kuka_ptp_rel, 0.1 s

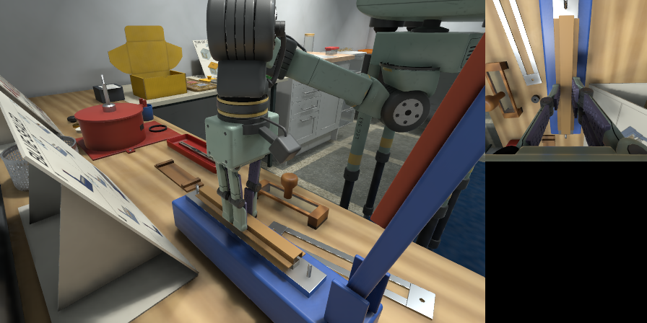R joints 44 110 -84 86 -70 98 -48, 771 17 913, 0 0 -100, 100 4 0, 19. Torso joints 554. Base. Camera 979 268 1161, -57 -69 -46, -77 64 0

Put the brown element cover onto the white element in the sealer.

PTP_REL {A1 0.03, A2 -0.18, A3 -0.16, A4 0.15, A5 -0.15, A6 -0.20, A7 0.03}
GRIP(14.6)
